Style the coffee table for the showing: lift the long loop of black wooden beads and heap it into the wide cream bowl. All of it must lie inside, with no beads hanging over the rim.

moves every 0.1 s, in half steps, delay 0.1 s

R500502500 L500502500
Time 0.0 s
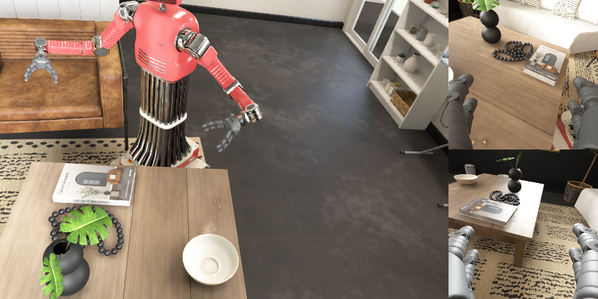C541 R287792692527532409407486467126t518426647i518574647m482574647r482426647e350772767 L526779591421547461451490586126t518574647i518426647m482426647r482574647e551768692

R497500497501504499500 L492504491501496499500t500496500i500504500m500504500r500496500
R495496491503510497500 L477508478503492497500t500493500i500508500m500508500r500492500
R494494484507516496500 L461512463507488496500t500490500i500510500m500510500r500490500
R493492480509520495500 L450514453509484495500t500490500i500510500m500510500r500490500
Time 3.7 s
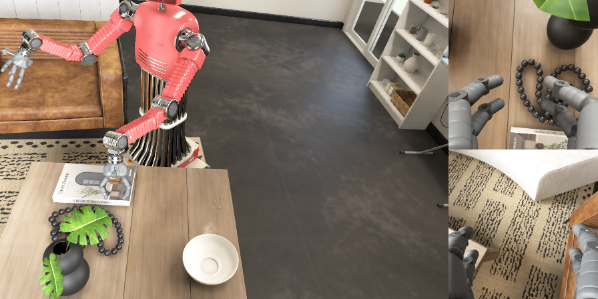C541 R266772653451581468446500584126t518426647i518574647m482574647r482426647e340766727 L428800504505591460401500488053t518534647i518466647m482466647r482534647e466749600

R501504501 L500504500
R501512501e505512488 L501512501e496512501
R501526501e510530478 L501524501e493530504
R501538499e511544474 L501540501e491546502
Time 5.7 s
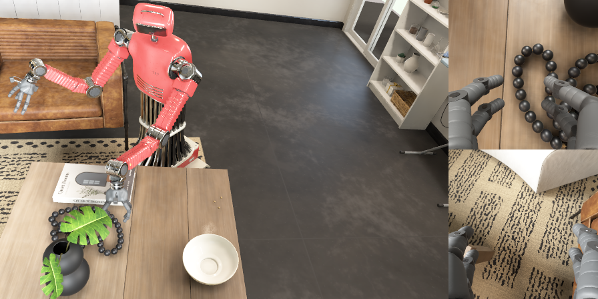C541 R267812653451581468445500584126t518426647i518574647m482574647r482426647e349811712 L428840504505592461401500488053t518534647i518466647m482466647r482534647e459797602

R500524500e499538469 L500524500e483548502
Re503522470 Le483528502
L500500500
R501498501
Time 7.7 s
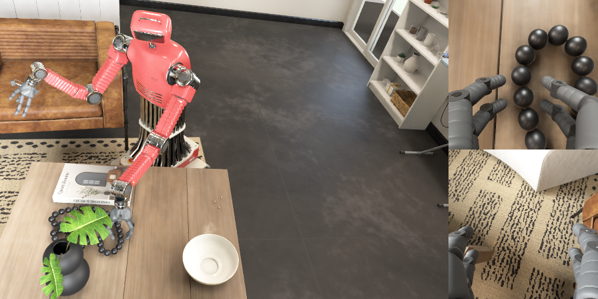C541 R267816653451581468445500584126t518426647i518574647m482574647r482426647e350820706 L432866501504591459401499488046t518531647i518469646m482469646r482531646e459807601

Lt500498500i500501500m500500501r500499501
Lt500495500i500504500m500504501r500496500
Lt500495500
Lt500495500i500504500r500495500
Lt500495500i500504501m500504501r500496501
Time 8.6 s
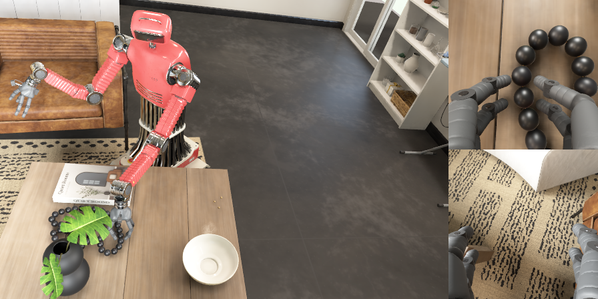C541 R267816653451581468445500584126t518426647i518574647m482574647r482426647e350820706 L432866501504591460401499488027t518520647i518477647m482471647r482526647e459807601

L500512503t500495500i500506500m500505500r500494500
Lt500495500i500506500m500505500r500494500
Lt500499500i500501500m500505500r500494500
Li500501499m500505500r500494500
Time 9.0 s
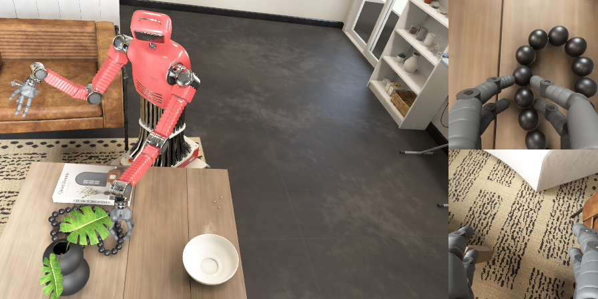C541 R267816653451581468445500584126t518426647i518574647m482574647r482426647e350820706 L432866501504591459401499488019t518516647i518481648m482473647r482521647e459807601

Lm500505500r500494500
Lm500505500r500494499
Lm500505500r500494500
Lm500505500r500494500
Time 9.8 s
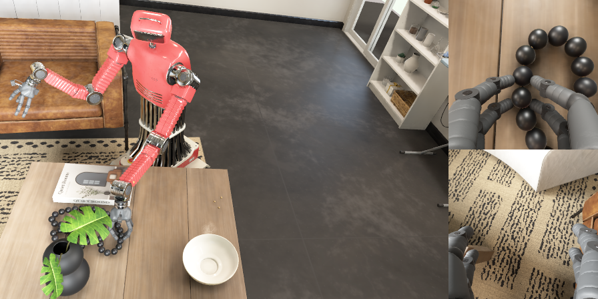C541 R267816653451581468445500584126t518426647i518574647m482574647r482426647e350820706 L432866501504591459401499488019t518516647i518481647m482479647r482516647e459807601

Lt500469482i500541474m500541475r500457471
Lt500475486i500538477m500527483r500472481
Lt500479489i500533482m500521489r500479487
Lt500483492i500528486m500515493r500485491
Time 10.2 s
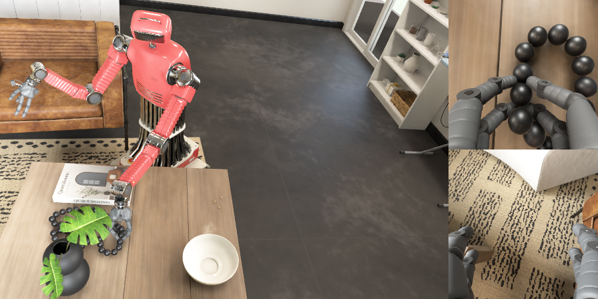C541 R267816653451581468445500584126t518426647i518574647m482574647r482426647e350820706 L432866501504591459401499488011t518511645i518484646m482492642r482502641e459807601

Lt500487494i500522490m500510496r500490495
Lt500492497i500515494m500504499r500496498
Lt500496499i500509497m500498501r500502501
Lt500498500i500506498m500496502r500503502
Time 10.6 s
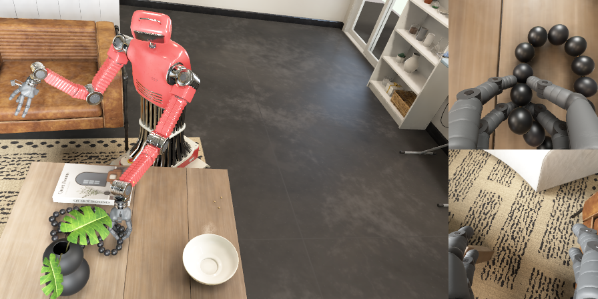C541 R267816653451581468445500584126t518426647i518574647m482574647r482426647e350820706 L432866501504591459401499488011t518511645i518484646m482491643r482503642e459807601

hold
Lt500497499
Lm500499500
L501508501
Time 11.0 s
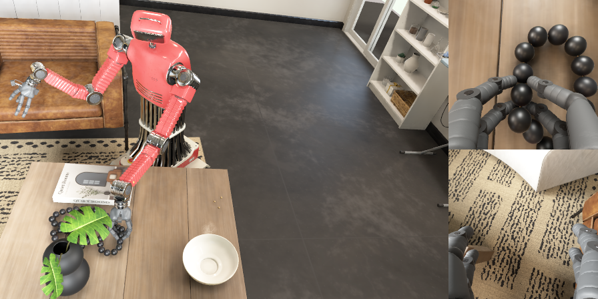C541 R267816653451581468445500584126t518426647i518574647m482574647r482426647e350820706 L432866501504591459401499489012t518512645i518484646m482488645r482506644e459807601

L501494501501502499500
L501474501501506499500
L500448500501508499500t500495499i500507498m500502499r500498499
L500430500501510499500t500495499i500508498m500504499r500495498
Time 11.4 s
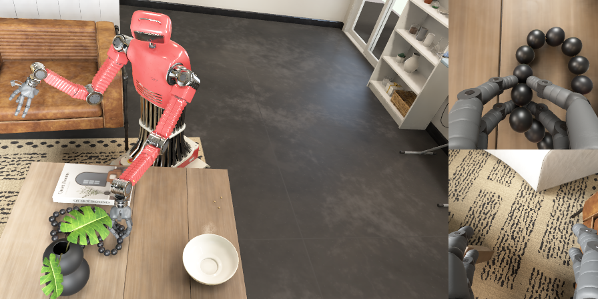C541 R267816652451581468445500584126t518426647i518574647m482574647r482426647e350820706 L432863501503591459400500491009t518511645i518486645m482487644r482506644e459808602

L501416499500512500500t500495499i500507498m500505499r500493497
L503406500500514500500t500495498i500509497m500506498r500493497
L503400503497514500500t500495498i500509497m500506498r500493497
L501394501494516500500t500494498i500509497m500508497r500491496
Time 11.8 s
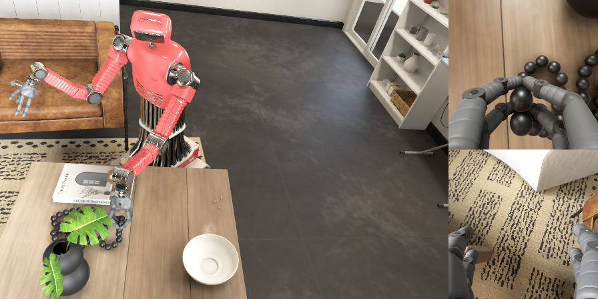C541 R267816653451581468445500584126t518426647i518574647m482574647r482426647e350820706 L432844501500591459400500501000t518506644i518493644m482491644r482504643e459807602

L500398503493516501500t500493497i500509496m500509496r500490495
L501396501490516501500t500503502i500496503m500496503r500504503
L503392503489518502500t500500502i500499503m500498503r500501503e507484481
L503396503489518502500m500499502
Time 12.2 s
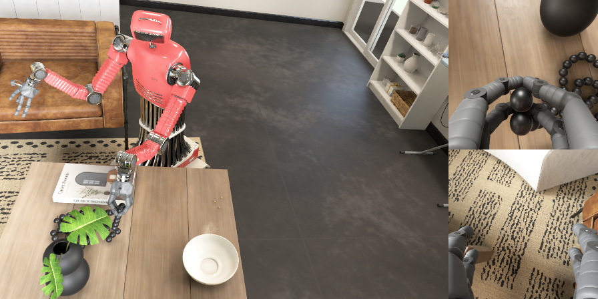C541 R266816653451581468445500584126t518426647i518574647m482574647r482426647e350820706 L432821501494588453401500513000t518507645i518492645m482490645r482505645e459806600

L503398503486516502500t500497501i500503501m500503501r500502501
L503394503484516503500t500499500i500503499m500503499r500495498
L501420504487514504500t500487493i500520489m500520490r500478488
L501466501t500477485i500534477m500534478r500463475
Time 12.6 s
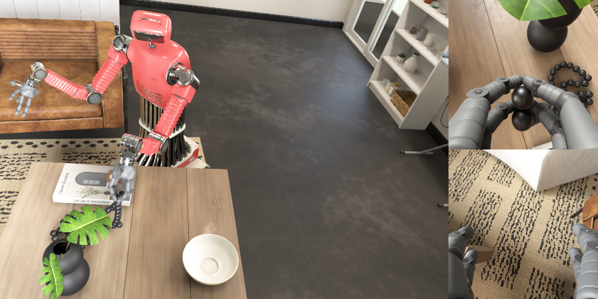C541 R267816653451581468445500584126t518426647i518574647m482574647r482426647e350820706 L432798502486582445403500525000t518506647i518492647m482489647r482508647e460802596

Lt500473481i500539470m500538472r500460469
Lt500473482m500537474
L501502501i500538471r500463471
hold
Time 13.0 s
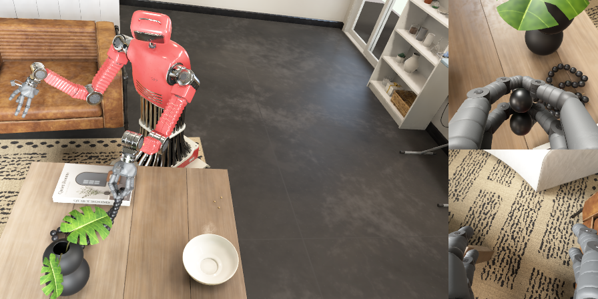C541 R267816653451581468445500584126t518426647i518574647m482574647r482426647e350820706 L432797502485582444404500527000t518503645i518494645m482493644r482502645e460801596

L501500501t500476485i500536475m500534478r500466475
Lt500482490i500528483m500526485r500473483
Lt500488493i500520489m500518491r500481489
Lt500489494i500519490m500517492r500482490
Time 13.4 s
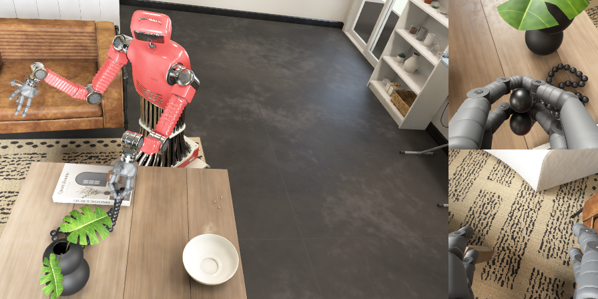C541 R267816653451581468445500584126t518426647i518574647m482574647r482426647e350820706 L432797502485582444404500527000t518504645i518494645m482493645r482503645e460801596

Lt500487493i500521489m500519490r500480489
Lt500483491i500525486m500523487r500476485
Lt500480489i500529483m500527484r500472482
Lt500478486i500532478m500531480r500469478
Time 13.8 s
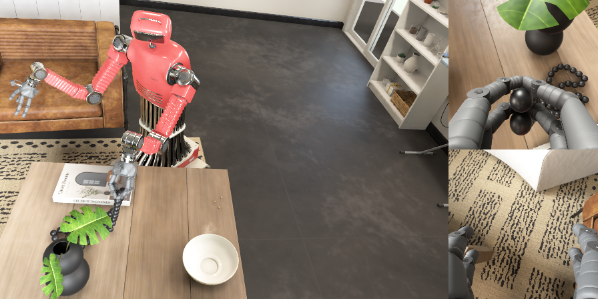C541 R267816653451581468445500584126t518426647i518574647m482574647r482426647e350820706 L432797502485582444404500527000t518504645i518494645m482493645r482503645e460801596

L501486501497502500500t500474483i500537473m500535475r500464472
L503460503494506503500t500474481i500538471m500536473r500463470
L503434506488510505500t500480486i500531478m500529480r500470478
L504418504486514505500t500486491i500522486m500520488r500478486
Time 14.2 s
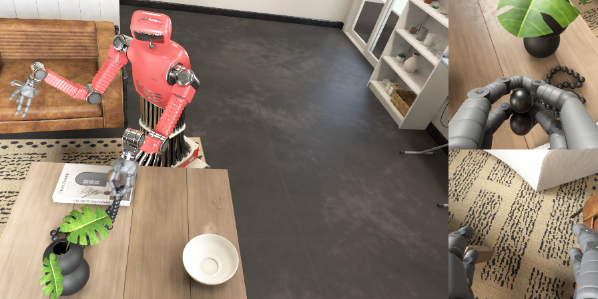C541 R266816653451581468445500584126t518426647i518574647m482574647r482426647e350820706 L432791502482580442404500530000t518503645i518494645m482493645r482502645e460800595

L504406504486516505500t500479486i500532477m500530479r500469477
L504396504486516505500t501475484i500535474m500534476r500465473
L504392507487518506500t501474482i500537472m500536474r500464471
L504392507490518507500
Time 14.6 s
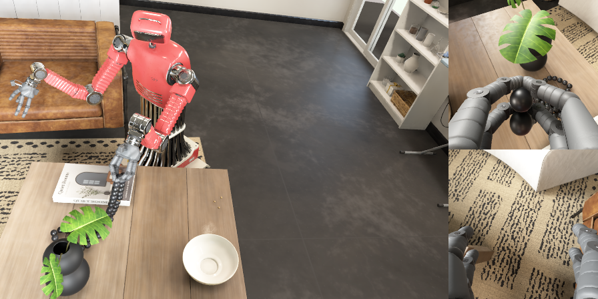C541 R267816653451581468445500584126t518426647i518574647m482574647r482426647e350820706 L432770502472572437409500541000t518504645i518495645m482493644r482502645e459794590

L504388504490516504500
L503386506490514504500t500474483r500464471e501424462
L504390507490510507500m500537474r500463471
L505388506487506509500
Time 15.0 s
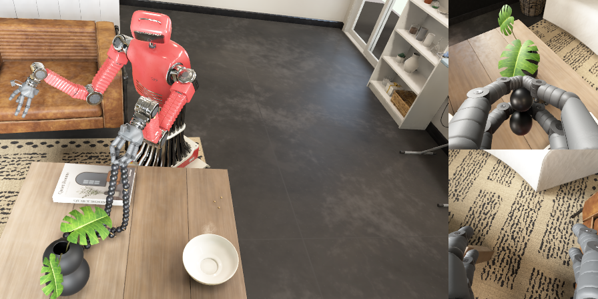C541 R267816653451581468445500584126t518426647i518574647m482574647r482426647e350820706 L432746503462566435414500551000t519504644i518495645m482493644r482502645e458781583

L501388507487504509500
L501390507485500508500
L504392507487500506500
L504388507488500508500
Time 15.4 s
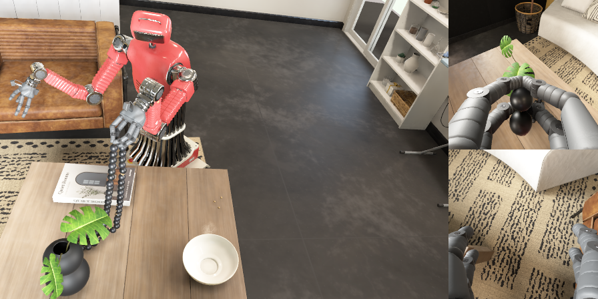C541 R267816652451581468445500584126t518426647i518574647m482574647r482426647e350820706 L432722504457557430415500552000t519504644i518495645m482493644r482502645e457767579

L504390507490500507500
L504390507491500505500
L504388507491500505500
L504386507491500505500
